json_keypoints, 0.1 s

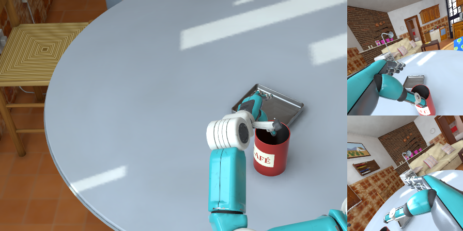R 355 -55 310, 13 99 6, 98 -14 11, 63, tips 10 -8 81, 14 69 82, 3 70 83, -8 70 80, -19 69 68. L 289 293 259, 34 -59 -73, -92 -7 -37, 63, tips 10 8 81, 14 -69 82, 3 -70 83, -8 -70 80, -19 -69 68. Camera -475 397 1019, 71 8 -70, 5 -100 -7
{"right": {"points": [338.9, -173.4, 302.9, 313.7, -48.9, 305.3, 395.7, -60.4, 314.8], "thumb": [9.8, -7.6, 81.3], "index": [13.9, 69.4, 82.1], "middle": [2.6, 69.8, 82.7], "ring": [-8.3, 70.1, 80.3], "little": [-18.6, 68.6, 67.6]}, "left": {"points": [248.3, 363.8, 346.8, 250.6, 290.5, 243.0, 327.7, 296.2, 274.3], "thumb": [9.9, 7.6, 81.3], "index": [13.9, -69.4, 82.1], "middle": [2.6, -69.8, 82.7], "ring": [-8.3, -70.2, 80.2], "little": [-18.6, -68.7, 67.6]}}

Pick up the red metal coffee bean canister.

{"right": {"points": [338.9, -173.4, 302.8, 313.6, -48.9, 305.3, 395.6, -60.4, 314.9]}, "left": {"points": [275.9, 354.3, 310.9, 271.3, 292.2, 200.2, 347.1, 282.9, 233.6]}}
